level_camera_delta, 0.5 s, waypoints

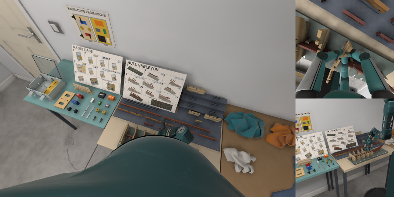R 97 861 224, -5 100 1, 93 5 -37, 2, tips 0 -13 153, 6 4 150, -7 4 151. Base. Camera 1716, 0 85 53, 100 0 0

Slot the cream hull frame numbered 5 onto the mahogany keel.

R500501500500500500504t500497500i502501500m499501500 B500500500
